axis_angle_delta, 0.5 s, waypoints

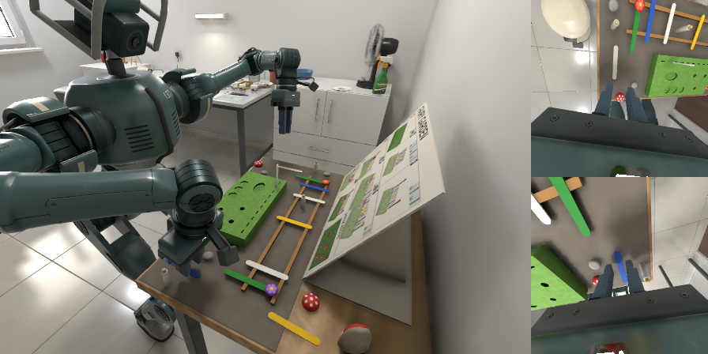R 404 -227 30, -26 1 -97, -4 -100 0, 23. L 398 261 131, 11 -25 -96, -13 -96 24, 24. Base. Camera 671 -448 432, -37 76 -54, 90 44 0

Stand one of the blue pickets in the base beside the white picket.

right position: 0.0 0.0 -1.8; rotation: -0.31 -0.72 0.62 0.4
left position: 0.0 0.0 0.0
base: 0.0 0.0 0.0
